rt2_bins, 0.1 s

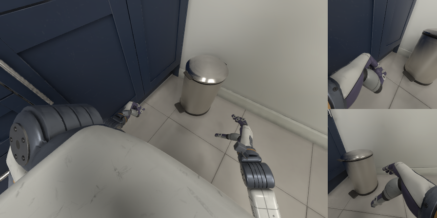R 475 -32 324, 35 68 -64, 93 -19 30, 96, tips 15 -12 123, 21 106 124, 4 106 125, -13 107 122, -28 104 102. L 353 383 230, 66 -36 -66, -58 -80 -14, 0, tips 22 -44 81, 17 -48 124, 6 -43 75, -10 -40 67, -22 -39 59. Camera 106 43 840, 44 33 -83, 60 -80 0

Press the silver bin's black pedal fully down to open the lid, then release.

0 128 128 128 128 128 128 0 128 128 128 128 128 128 128 128 128 128 128 128 128 128 128 141 123 123 139 131 122 255 128 128 128 128 128 128 128 128 128 128 128 128 128 128 128
